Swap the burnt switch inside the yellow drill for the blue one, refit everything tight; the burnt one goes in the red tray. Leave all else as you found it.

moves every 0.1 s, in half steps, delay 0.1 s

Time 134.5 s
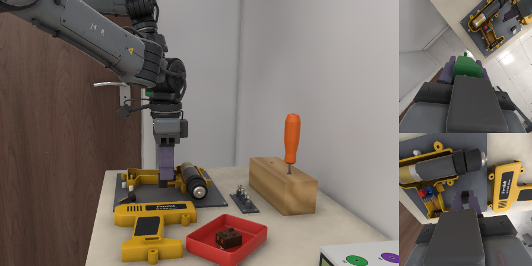C511 R488561444501600500517500401018e439473375 L477516509524595478436499423046e394454566

R510466559500500502500
R517488578
R514516571
R508534545
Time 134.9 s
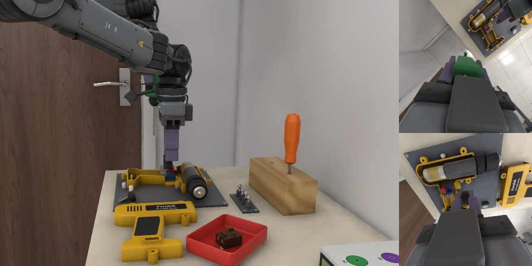C511 R491555458500600500517500401018e443475382 L477516510524595478436499423046e394454566

R503526520
hold
R500502500
hold
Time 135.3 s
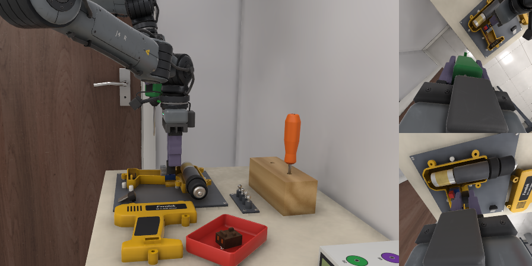C511 R491560462500600500517500401018e447477387 L477516509524595478436499423046e394454566

hold
hold
R500516500
R500532500
R500530502e513502506
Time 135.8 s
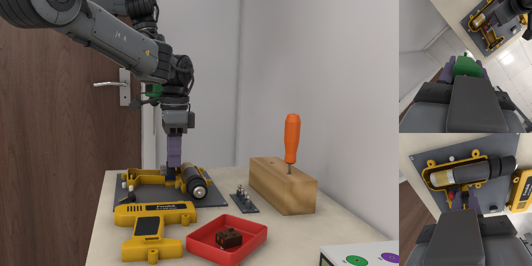C511 R491561462500600500517500401018e447477388 L477516509524595478436499423046e394454566

R500520502
hold
hold
hold
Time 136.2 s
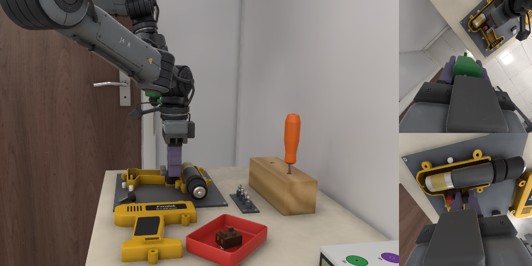C511 R491566462500600500517500401018e449477389 L477516509524595478436499423046e394454566

hold
hold
R500502500500500500513
hold
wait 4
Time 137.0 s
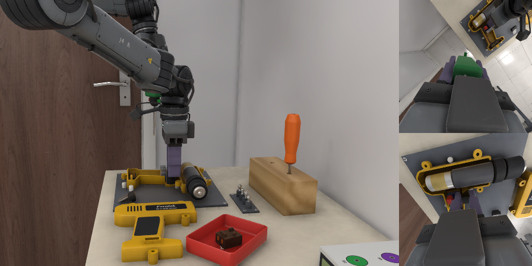C511 R491566462500600500517500401028e449477389 L477516509524595478436499423046e394454566

R502484500
R500460500
R498448488500492500540
R497450470500482500540
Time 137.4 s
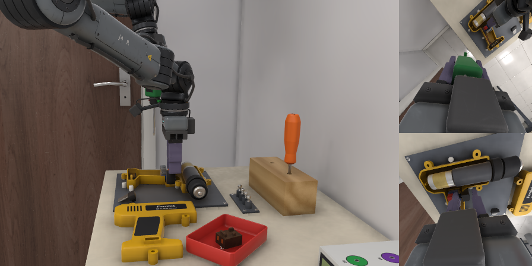C511 R491562462500600500517500401031e448477388 L477516510524595478436499423046e394454566

R495466446498466500527
R493484422498450500500
R490496406500442500500
R490500402500438500500
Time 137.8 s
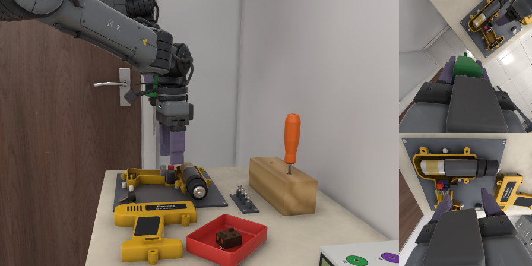C511 R490554451500600500541500409071e443474377 L477516510524595478436499423046e394454566

R490502402500438500500
R492502404500438500500
R490500404500438500500
R490500404500438500500
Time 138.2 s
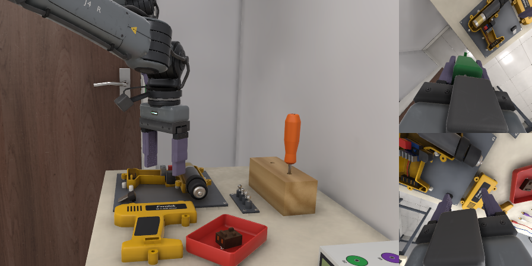C511 R488554429500600500578500438072e438467363 L477516510524595478436499423046e394454566

R490502404498440500500
R492504404498438500500
R492512414500444502500
R493528432500454502500
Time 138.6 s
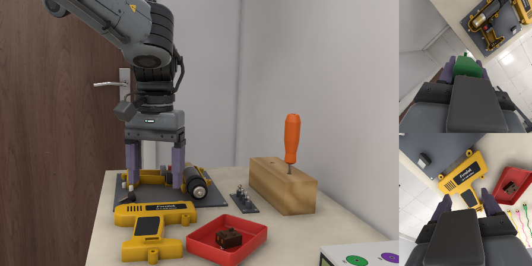C511 R486555408500600500598500481072e442457345 L477516510524595478436499423046e394454566

R495544456500470500500
R498554478500488500500
R498546490500498500500
R500522498
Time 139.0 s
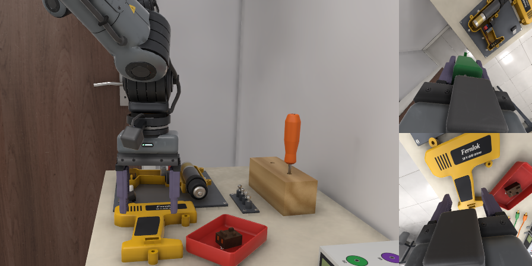C511 R485563397500600500600500504072e448452340 L477516509524595478436499423046e394454566

hold
hold
hold
hold
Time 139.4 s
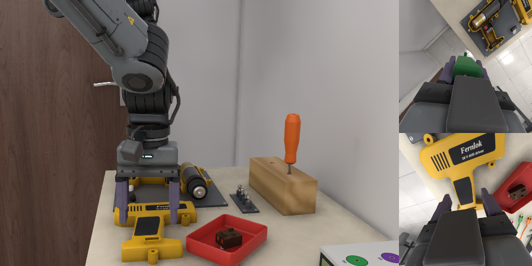C511 R485566397500600500600500504072e448453341 L477516509524595478436499423046e394454566

R500514500
R500530502
R499534504
R498526502
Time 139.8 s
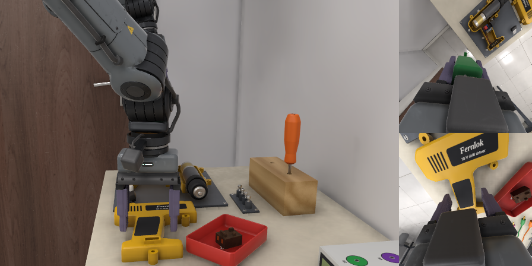C511 R485570397500600500600500504072e448455342 L477516510524595478436499423046e394454566

R500514500
hold
R500500500
R500500500500500500460
R500500500500500500460
R500500500500500500460
hold
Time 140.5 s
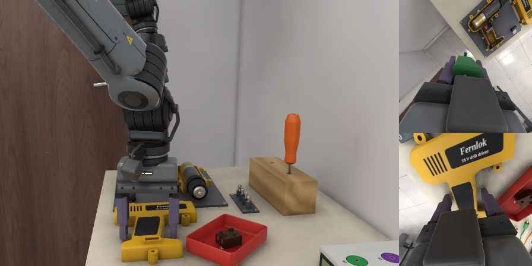C511 R485573397500600500600500504072e449456344 L477516509524595478436499423046e394454566

hold
R500500500500500500460
R500500500500500500460
R500500500500500500490
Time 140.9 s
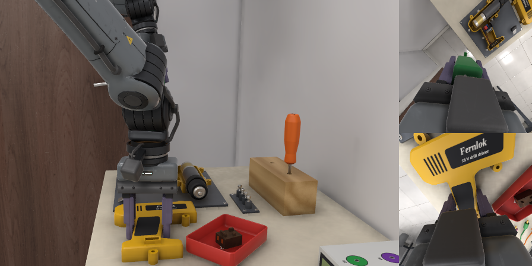C511 R484573397500600500600500504050e449456344 L477516509524595478436499423046e394454566

R500500500500500500490
R500500500500500500490
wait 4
R500472502
R501444504
R500436510
R499438520500504500500
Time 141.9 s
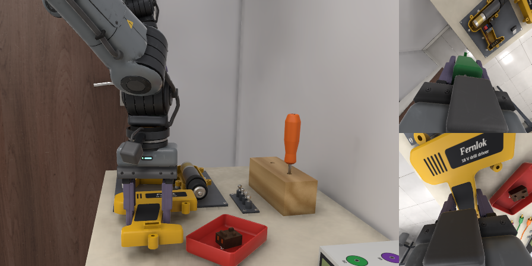C511 R484565398500600500600500504050e448454341 L477516509524595478436499423046e394454566

R499444541500520500500
R498454559500540500500
R495472580500556500500
R494486596500566500500
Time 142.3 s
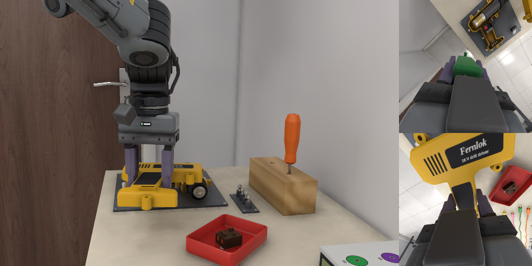C511 R484554408500600500599500483050e444454343 L477516509524595478436499423046e394454566

R493494605500568500500
R495498604500566500500
R497500604502566500500
R495500604502564498500
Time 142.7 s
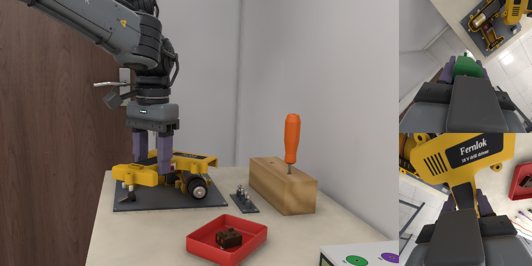C511 R483553430500600500577500436050e436465359 L477516509524595478436499423046e394454566

R493498605500564498500
R495498604500564500500
R496500606502564500500
R495502600502562500500
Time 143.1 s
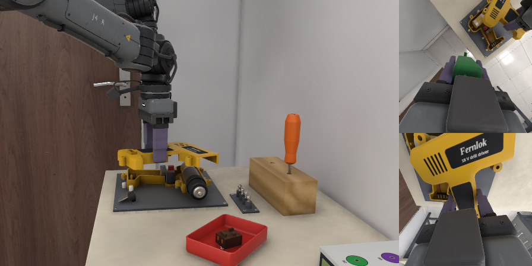C511 R481553453500600500537500407050e442473373 L477516509524595478436499423046e394454566

R497518578500550500500
R497534553500534500500
R498526525
R499508506502504500500
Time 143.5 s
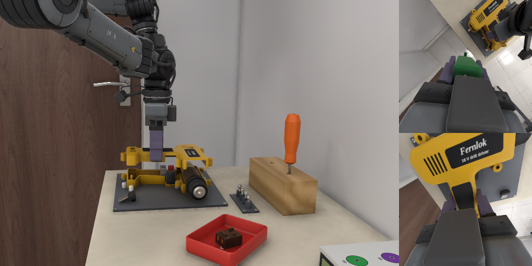C511 R480558469500600500505500400050e447477388 L477516510524595478436499423046e394454566

hold
hold
hold
hold
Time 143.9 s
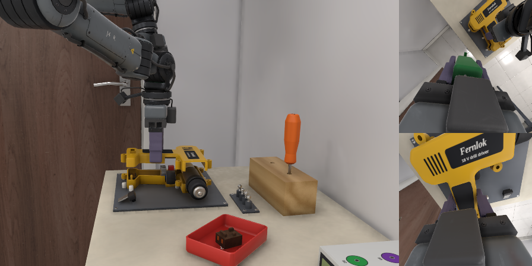C511 R480558469500600500504500400050e447477389 L477516510524595478436499423046e394454566

hold
R502520500500500498500
R502536500
R500530502
R500516502
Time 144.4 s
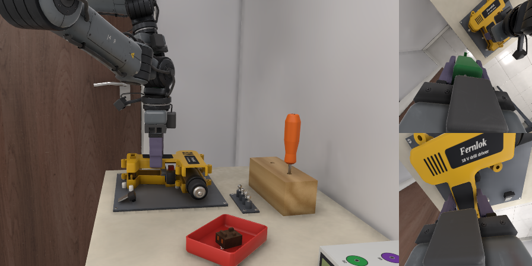C511 R481562469500600500504500400050e447477390 L477516509524595478436499423046e394454566

R502510500
R502510498
hold
hold
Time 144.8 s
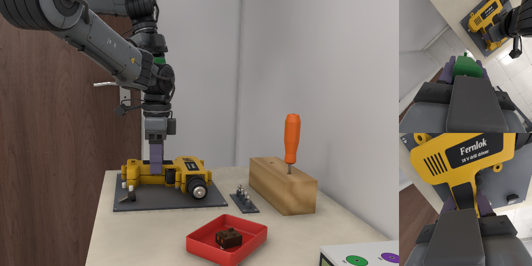C511 R481566469500600500504500400050e447477392 L477516509524595478436499423046e394454566

hold
R500500500498500500522
hold
hold
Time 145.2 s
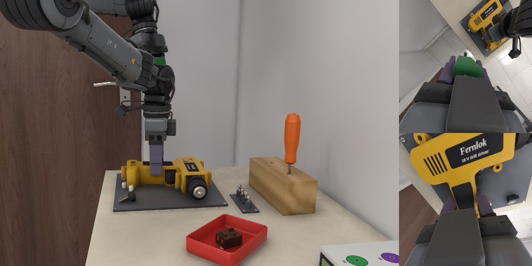C511 R481566469500600500504500400050e447477392 L477516509524595478436499423046e394454566

R500500500
hold
hold
R500486500
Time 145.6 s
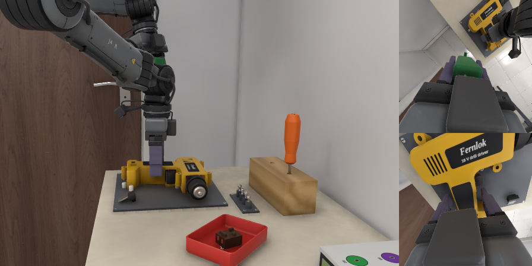C511 R481566469500600500504500400072e447477392 L477516510524595478436499423046e394454566

R500462500
R517456493500488500460
R546472482500470500460
R572486472500454500460
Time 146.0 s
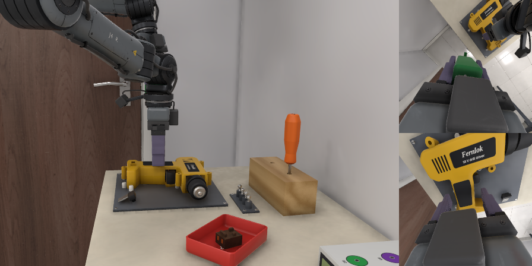C511 R483559468500600500511500401072e448477389 L477516510524595478436499423046e394454566

R584494468500444500500
R587500465500442500460
R589502465500442500463
R589500465500440500500
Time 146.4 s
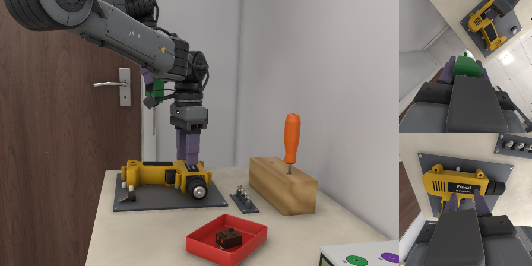C511 R502558460500600500550500414034e451477389 L477516510524595478436499423046e394454566

R589498465500440500500
R589500465500440500500
R587504465500440500500
R570518472500452500500
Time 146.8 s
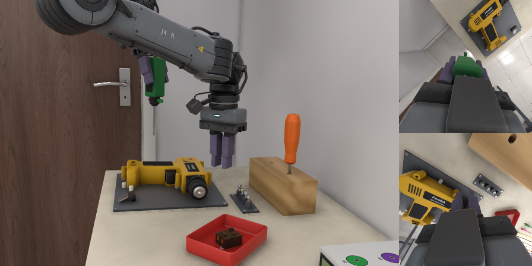C511 R521558453500600500584500445018e459478392 L477516509524595478436499423046e394454566

R544538483500472500500e560492496
R521538490500488500500
R508518497
R500504500
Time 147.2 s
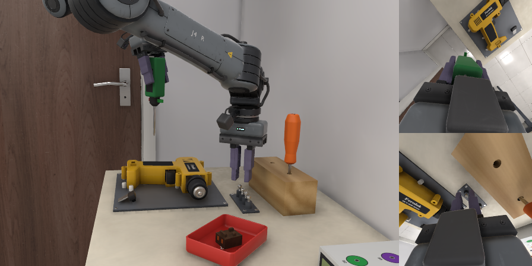C511 R530565449500600500593500462018e471476393 L477516509524595478436499423046e394454566

hold
hold
hold
R500514500
R500526502500500500482
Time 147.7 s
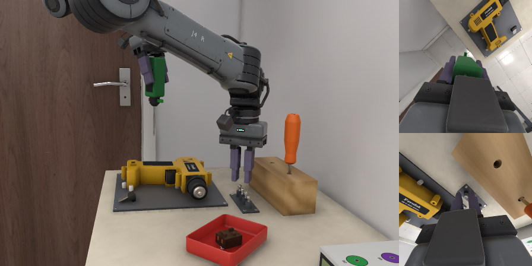C511 R530565449500600500593500462018e471476392 L477516509524595478436499423046e394454566

R500520500
hold
hold
hold
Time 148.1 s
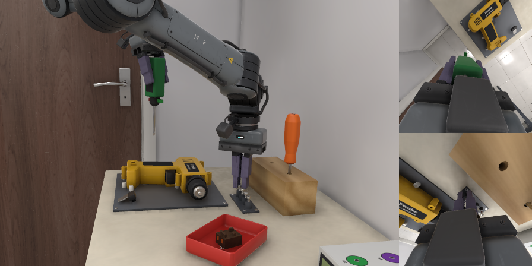C511 R530568449500600500593500462008e473476393 L477516510524595478436499423046e394454566

hold
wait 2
R500484502
R500466502
R500448502
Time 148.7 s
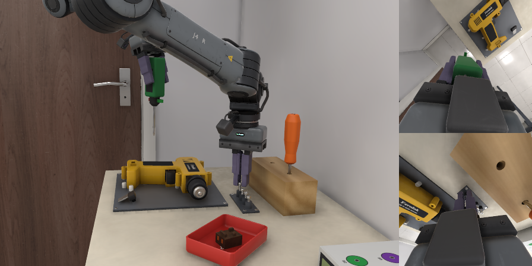C511 R530566449500600500593500462008e472476393 L477516509524595478436499423046e394454566

R497436505500504500500
R486444523498522500500
R469462546498542500500
R457482568500558500500
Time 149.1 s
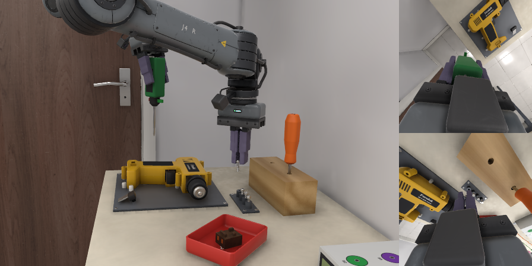C511 R528554453500600500588500452008e466477395 L477516509524595478436499423046e394454566

R452494577500570500500
R448500580500574500500
R448502580500574500500
R452504575500570500500
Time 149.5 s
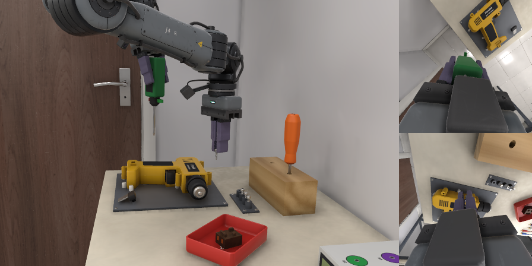C511 R517553469500600499551499414008e461478401 L477516510524595478436499423046e394454566

R458508566502562500500
R476506540502536500500
R492502513500512500500
hold
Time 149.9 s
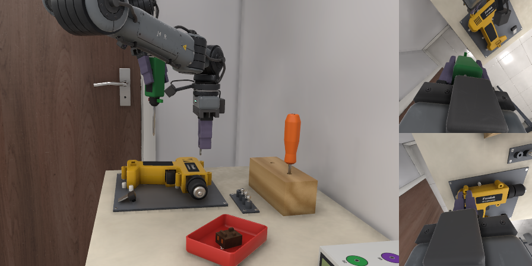C511 R510554481500600500517500402008e461478407 L477516510524595478436499423046e394454566

hold
hold
R502510500
R504518499
R502518500
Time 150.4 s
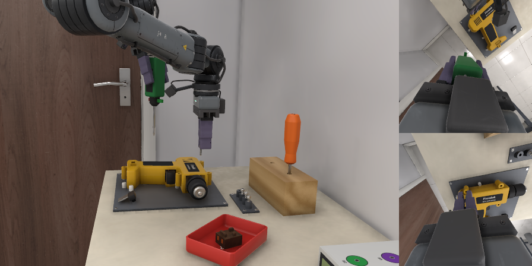C511 R510555481500600500517500401008e461478408 L477516509524595478436499423046e394454566

R500512500
R500510500
R502510502
hold
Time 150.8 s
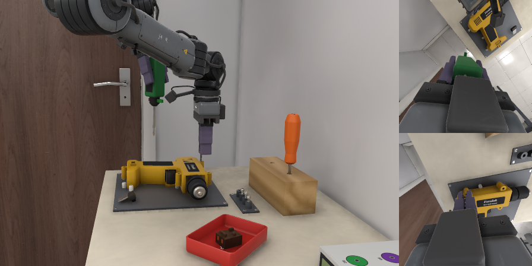C511 R510558481500600500517500401008e461478409 L477516509524595478436499423046e394454566

hold
hold
R498514498
R500526498
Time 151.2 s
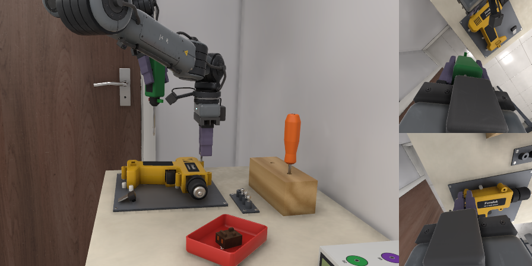C511 R510559481500600500517500401008e462478409 L477516509524595478436499423046e394454566

R500520500
R500508502500500500510
hold
hold
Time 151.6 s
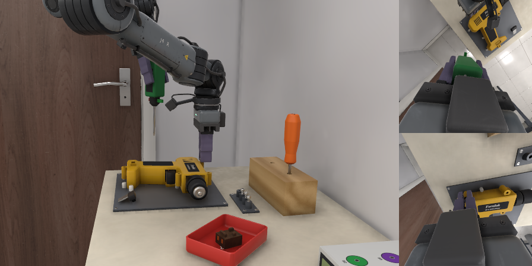C511 R510563481500600500517500401008e462477410 L477516509524595478436499423046e394454566

hold
hold
hold
hold
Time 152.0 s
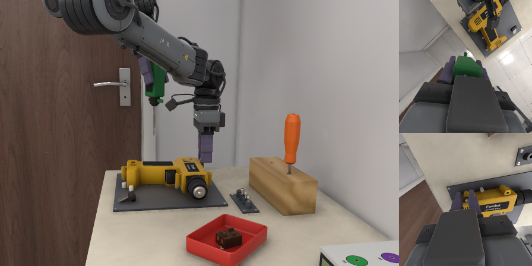C511 R510563481500600500517500401018e462477410 L477516509524595478436499423046e394454566

hold
R500482500
R503466493500496500500
R520476464500472500500
R537494433500448500500
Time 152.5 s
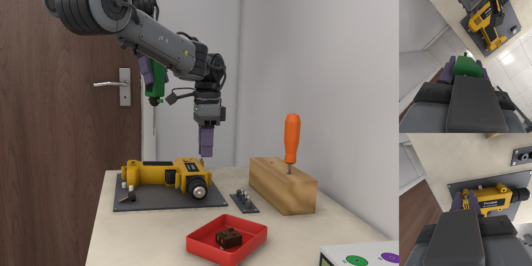C511 R511558480500600500521500402018e462478409 L477516510524595478436499423046e394454566

R545500417500438500500
R545500417500436500500
R545500419500436500500
R545500419500436500500
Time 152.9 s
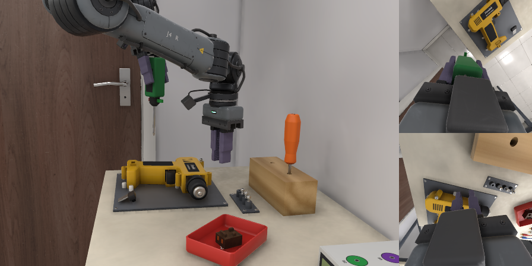C511 R520558462500600500563500422018e462478399 L477516510524595478436499423046e394454566

R544504422500436500500
R541512428500440500500
R528528451498460500500e540490471
R516540473500482500500
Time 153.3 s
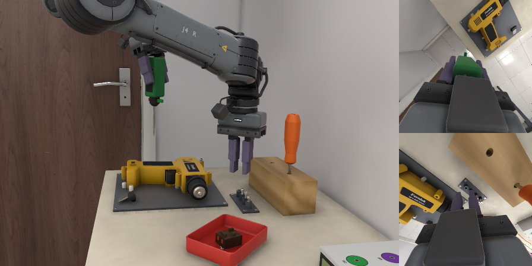C511 R530560446500600500591500458018e467477392 L477516509524594478436499423046e394454566

R506530489
R502510498500500500500
R500500502
hold
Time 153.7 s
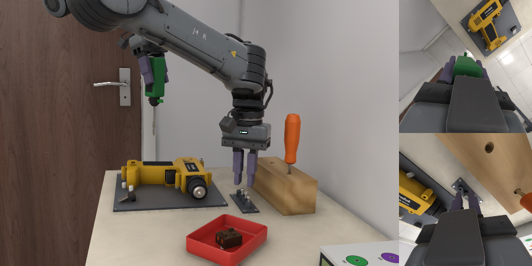C511 R531565443500600500593500463018e471476389 L477516509524595478436499423046e394454566

hold
R500514500
R500526502500500500482
R500518500
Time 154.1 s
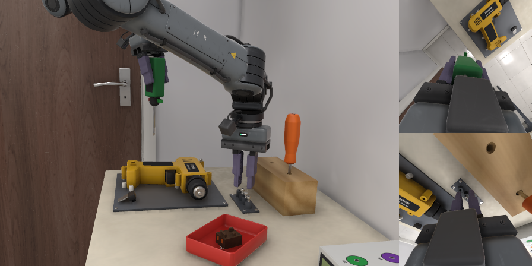C511 R531567443500600500593500462018e472476389 L477516509524595478436499423046e394454566

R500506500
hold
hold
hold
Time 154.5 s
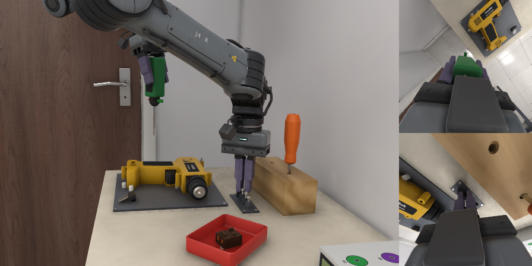C511 R531568443500600500593500462008e473475389 L477516509524595478436499423046e394454566

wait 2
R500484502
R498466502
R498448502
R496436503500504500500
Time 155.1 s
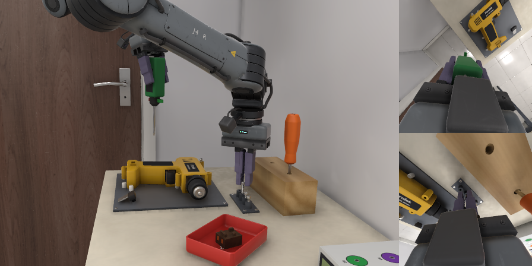C511 R531563444500600500593500463009e471476389 L477516509524595478436499423046e394454566

R488444510500522500500
R475462518498542502500
R464482526498560502500
R461494533500570500500
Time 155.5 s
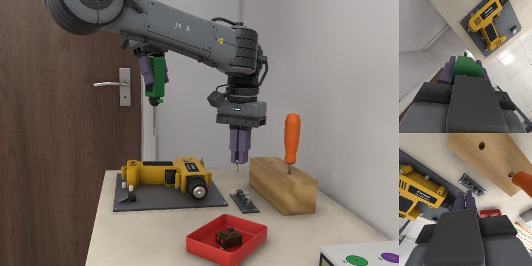C511 R527553447500600500582500443008e463477393 L477516510524595478436499423046e394454566

R457500534500574498500
R457502534500574500500
R461506531500570500500
R464508528500562500500
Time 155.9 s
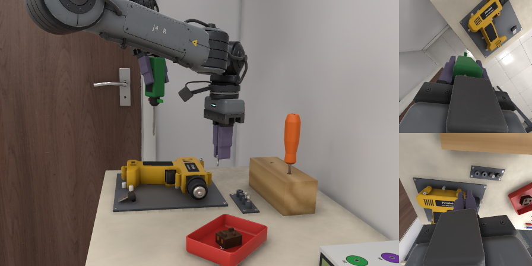C511 R518553454500600500539500408008e455478394 L477516509524595478436499423046e394454566

R478506516500536500500
R493502505500512500500
hold
hold
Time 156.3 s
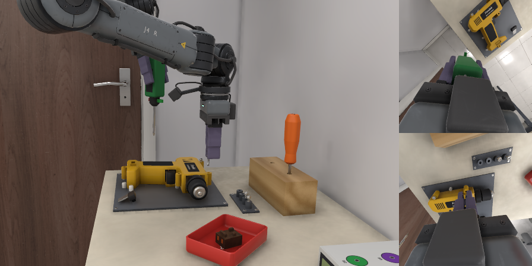C511 R514554457500600500516500401008e452478394 L477516509524595478436499423046e394454566

hold
R502510500
R502518500
R500516500
R500512500
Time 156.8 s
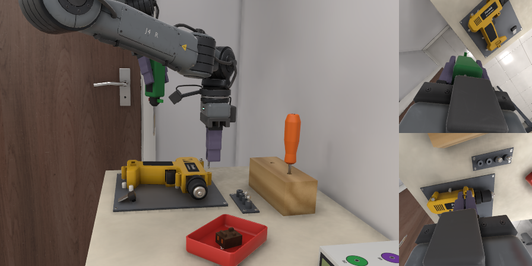C511 R514556457500600500517500401008e453478394 L477516509524595478436499423046e394454566

R502510500
R502508500
R500506500
hold
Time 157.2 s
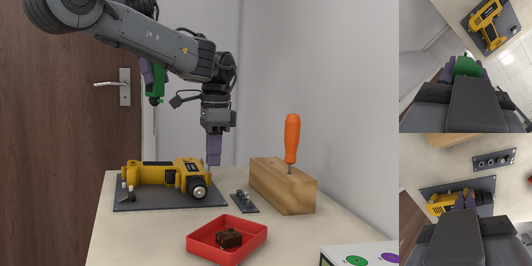C511 R514558457500600500517500401008e454478394 L477516509524595478436499423046e394454566

hold
hold
R500514500
R500524500
